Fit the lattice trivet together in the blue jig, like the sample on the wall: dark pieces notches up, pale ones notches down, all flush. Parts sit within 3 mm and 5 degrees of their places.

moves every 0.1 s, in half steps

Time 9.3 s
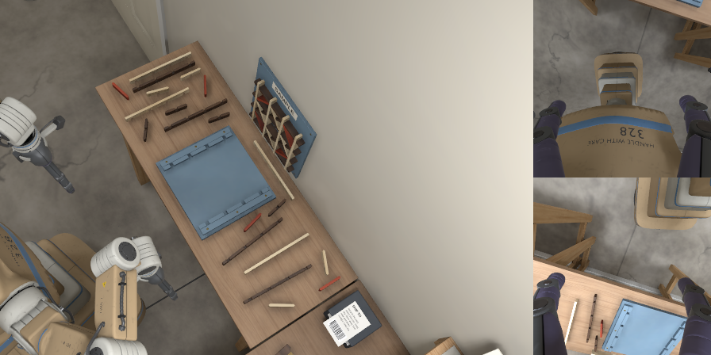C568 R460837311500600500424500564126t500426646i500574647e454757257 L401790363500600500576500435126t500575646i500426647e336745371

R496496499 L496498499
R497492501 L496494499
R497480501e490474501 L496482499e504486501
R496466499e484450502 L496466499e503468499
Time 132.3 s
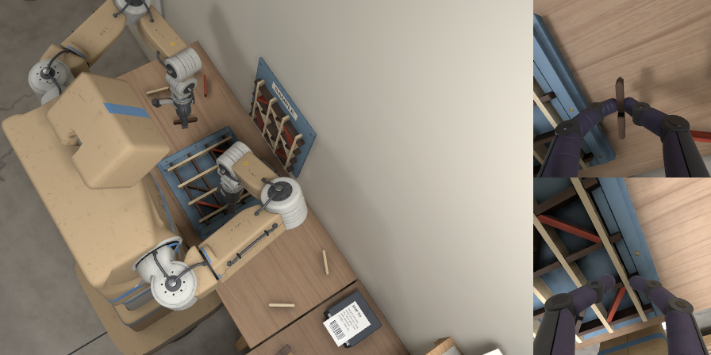C568 R510877376499600498514498401016t500484645i500516647e535777341 L471878441497600499479500598002t500508645i500489646e438782474

R576496498501462498500 L538492429498528503500
R575498495503462499500 L536494428498528503500
R573500496503464499500 L537494431499528502500
R574502497503464499500 L538496429497528501500
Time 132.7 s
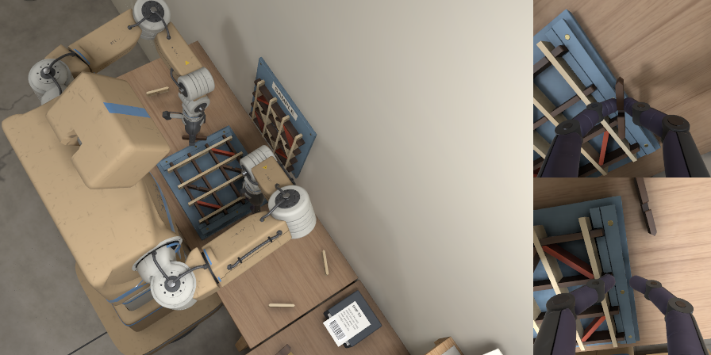C568 R526878376499600499540499408016t500484646i500516647e538774336 L479877427495600499499501600002t500508645i500489646e451782464

R574504497501464498500 L534498434496528502500
R573506496501462498500 L531500439496526502500
R569512498501464498500e512520486 L527502448499520502500
R560518497501468498500e511534488 L520504458500516500500e529500457
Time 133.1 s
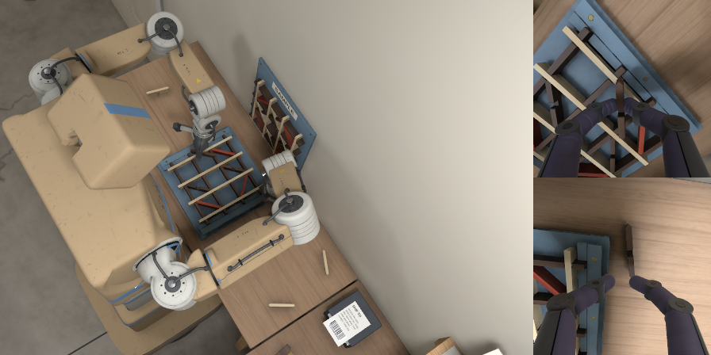C568 R541880375499600499562500422016t500484646i500516647e540775333 L485878415492600498516503599002t500508645i500489646e460783453

R537524496501474498500e508534496 L514506471498512499500
R516522498501482498500 L507506483498510499500
R502514501
R497502501 L498500499
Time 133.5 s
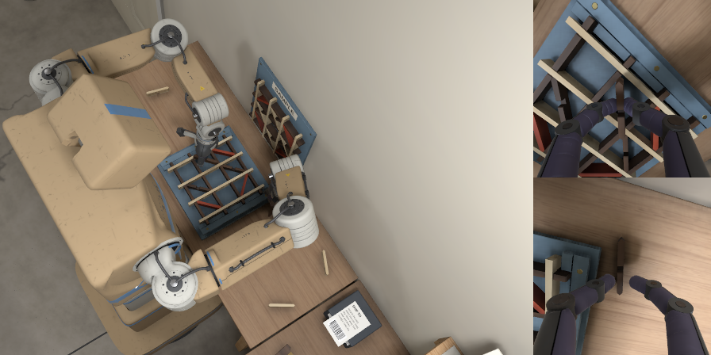C568 R545884375500600500570500429016t500484646i500516647e541780332 L487879412493600498522503598002t500508645i500489646e463783449

hold
hold
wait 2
L494498501
R494496501
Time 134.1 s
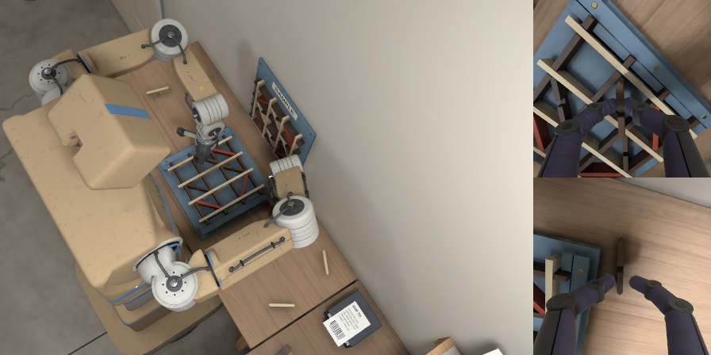C568 R545884375500600500570500429016t500484646i500516647e541780332 L487879412493600498522503598002t500508645i500489646e463783449

hold
L497498501
R498498499
hold
R498500499
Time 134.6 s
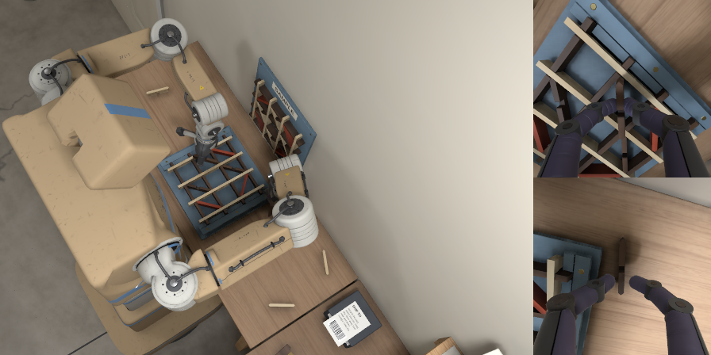C568 R545884375500600500570500429016t500484646i500516647e541780332 L487880412493600498521503598002t500508645i500489646e463783449

R498504499 L497498501
R498508499500498500500 L497500501499500502500
R497510498 L497500501
R496506499 L497504501
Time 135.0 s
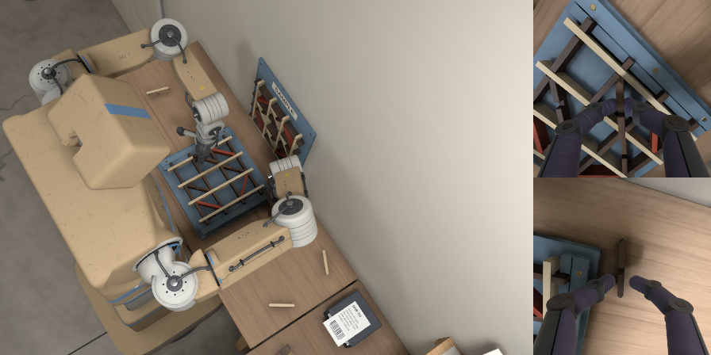C568 R545886375500600500571500429016t500484646i500516647e541781333 L487880412492600498521504598002t500508645i500489646e463784450

R497504501 L498508499
R497502501 L500508500499500497500
R497502498 L500504500
R498502499 L498502499499500494500
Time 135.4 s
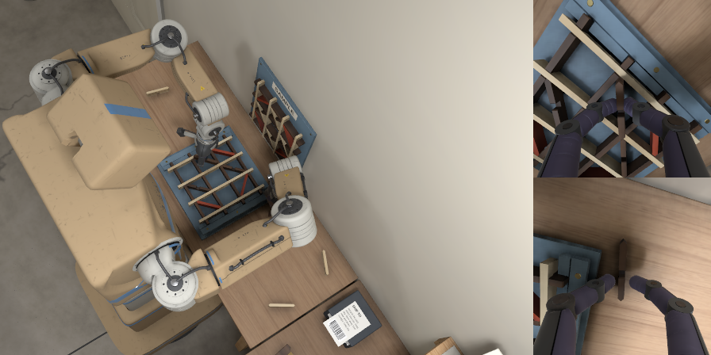C568 R545887376500600500571500429016t500484646i500516647e540782333 L487882412493600497521504598002t500508645i500489646e462785450

R498502499 L496504499497500486500
R497502501e499514502 L494504501496500485500
R496502499e499514497 L494504501497500491500
R497502498e501518498 L496506499
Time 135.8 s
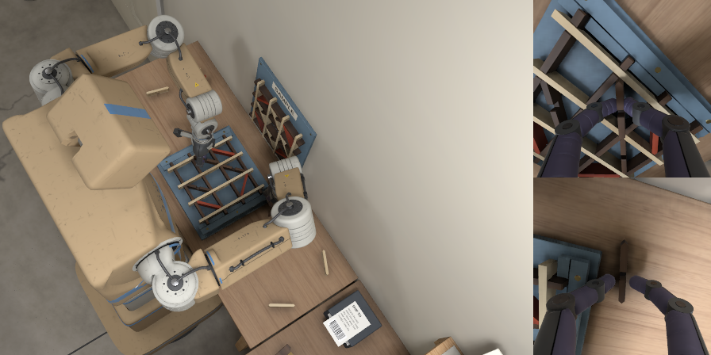C568 R544889376500600500571500429016t500484646i500516647e541784333 L487883413501600495522505597002t500508645i500489646e460786454

R499502497e499512502 L497508498
L497510498
R498500499 L498510499
L497508501
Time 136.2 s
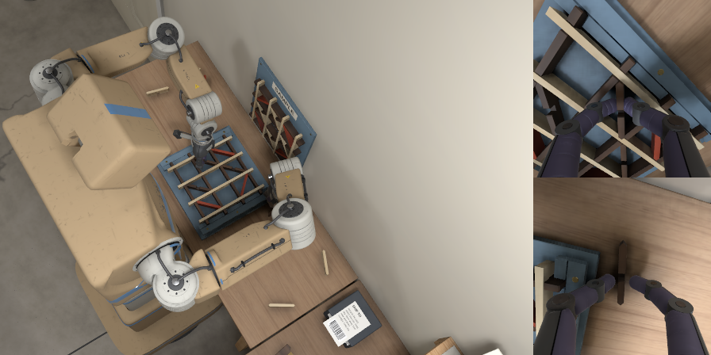C568 R545889376500600500571500429016t500484646i500516647e541785333 L487885412501600495522505597002t500508645i500489646e460788453

R497498498
L497500498
hold
hold
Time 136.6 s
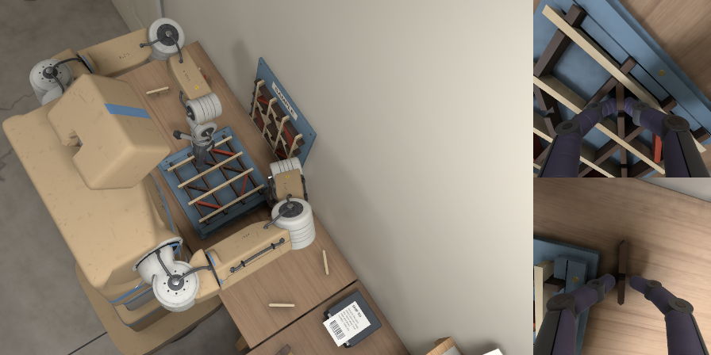C568 R545889376500600500571500429016t500484646i500516647e541785332 L487886412501600495522505597002t500508645i500489646e460789453

R498498499t500506500i500494500 Lt500486493i500521489
Lt500496498i500507497
Rt500506500i500494500 Lt500501500i500499500
R497494498t500506499i500494499 Lt500503500i500497500
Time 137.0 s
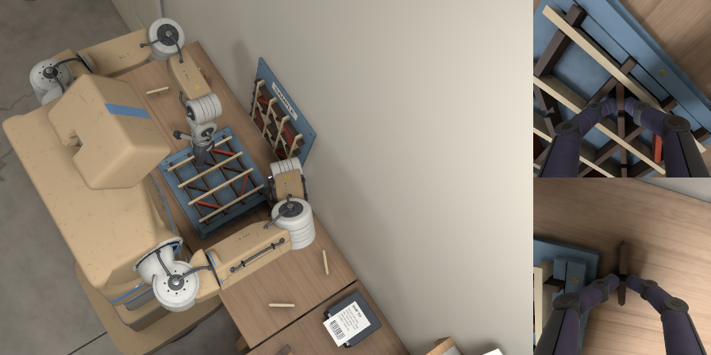C568 R545890376500600500571500429006t500489647i500511647e541785333 L487886412501600495522505597004t500509646i500488646e460789453

R497486498t500505498i500492497 Lt500504500i500496500
R497476498t500512493i500481490 L497494501
R496464499500502500500t500519489i500471482 L497480501
R492458502500506500500t500521488i500469481 L498464503501502498500i500498500
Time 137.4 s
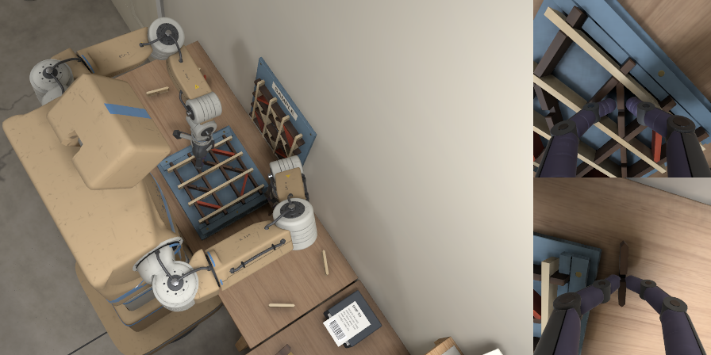C568 R544886375500600500570500429002t500491645i500510646e541782332 L486885412501600495522505597011t500513646i500485646e460788454

R483456503499514502500t500520489i500470482 L499450516501512498500t500502500i500500501
R476460503499522502500 L499444531503526499500t500503500
R467466507499528502500 L498448554502534501500
R460472509499530502500 L496458572502538501500
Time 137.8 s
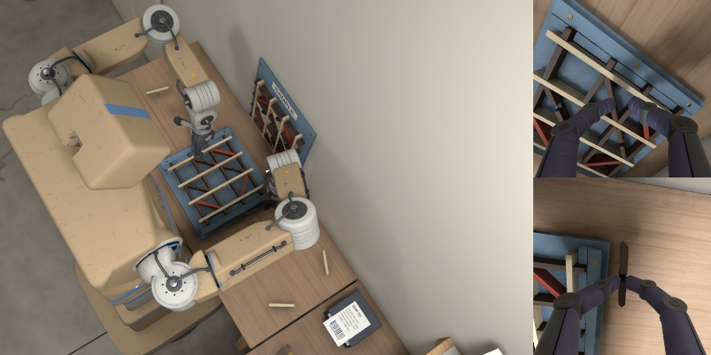C568 R540878377499600500560500420002t500491645i500509646e542778331 L487875419501600496536503593014t500516646i500485647e457779458

R456480509498530503500 L495472583501540498500
R453484509498528503500 L496480586501540498500i500499500
R450486510498528503500 L496486589503540499500e466474530
R451488508499528502500 L496488586503538499500
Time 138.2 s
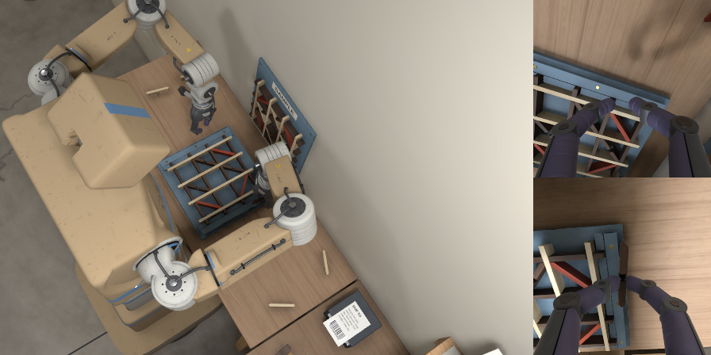C568 R531875379497600499542500409002t500491645i500509646e540778333 L486871437500600497561502579015t500516646i500484647e448773466

R452492507499530502500 L497492584503538499500
R451494508498530503500 L497496587503540499500
R453496509498530503500 L497496587503540499500
R451496508498528503500 L496500586503540499500
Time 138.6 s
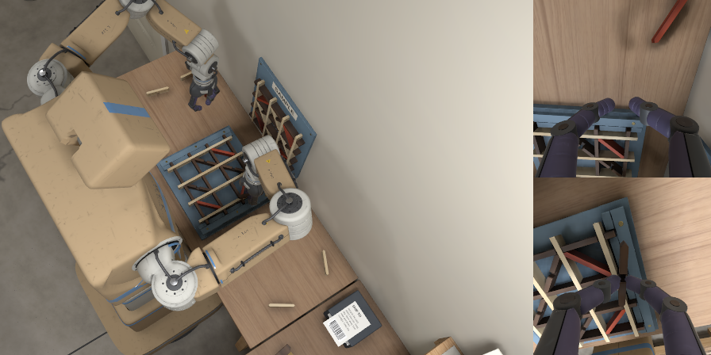C568 R521874381496600498521499402002t500491645i500509646e538779336 L486870455500600498581501559015t500516646i500484647e442771471

R451498508499528502500 L498504583503540499500e486508510
R454500508499528502500 L498506583503538499500e489518509
R454502508498530503500e483504522 L496514582503538499500e492528509
R454504508498530503500e479494527 L497524577503538499500e499534504
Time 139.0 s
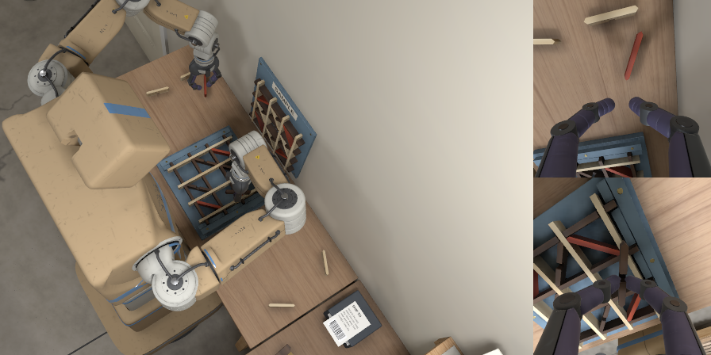C568 R512874383494600498500498400002t500491645i500509646e535781340 L485872473500600498594501534015t500516646i500484647e438774474

R458510506499528502500e480508523 L498540561503538499500e508540498
R465516506499524502500e483520518 L499550540503534499500e514548493
R480520501499520502500 L499548516503528499500e517538489
R491518499499516502500 L498536503503518499500e508532491
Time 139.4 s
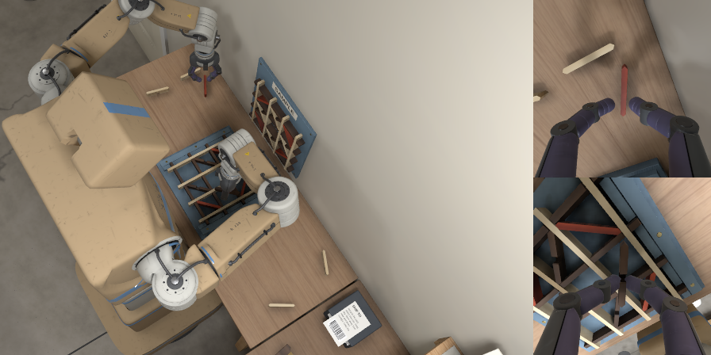C568 R505878385492600498483497402002t500491645i500509646e532784344 L485882483499600499599501511015t500516646i500484647e440782473

R496510495 L499518497501510498500
L499504497501504498500
R499498497
hold
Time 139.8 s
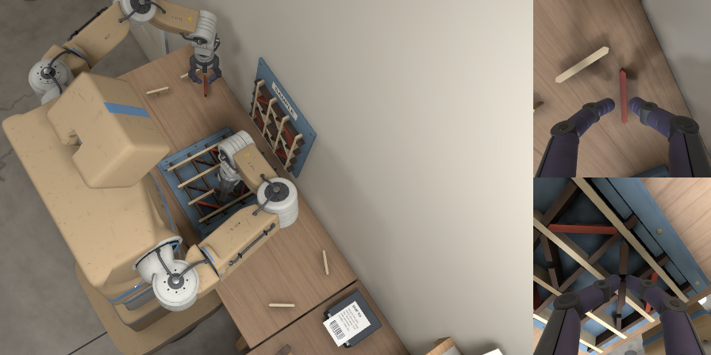C568 R504879385492600498479496402002t500491645i500509646e532785344 L485885483500600500600500507015t500516646i500484647e440784473

hold
hold
R501498496 L499496494
R502498494 L500496493
hold
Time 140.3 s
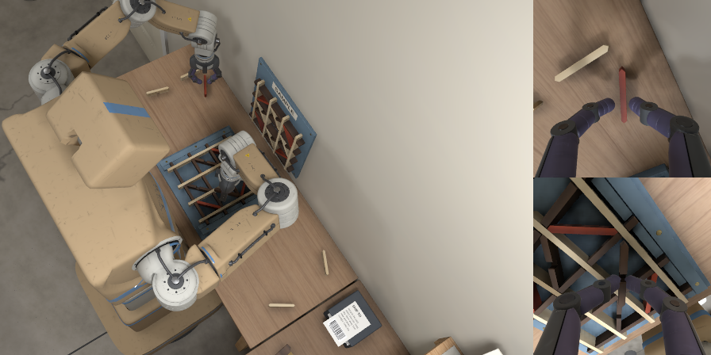C568 R504879385492600498479496402002t500491645i500509646e532785344 L485885483500600500600500507015t500516646i500484647e440784473

hold
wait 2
R499502497498500499500 L499500497
R501506498497500501500 L499504497
R501508498497500501500 L499508494
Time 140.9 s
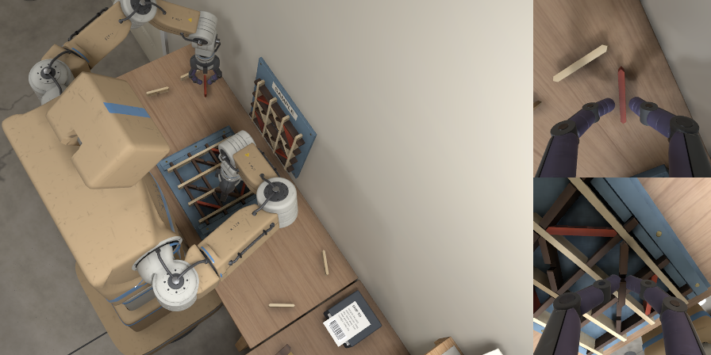C568 R505880385492600497479495402002t500491645i500509646e532786345 L486885483500600500600500507015t500516646i500484647e441784473

R499506497497500501500 L499508494
R499502497499500497500 L499506497
R499502497499500494500 L499504497
R498504496496500488500 L498504496
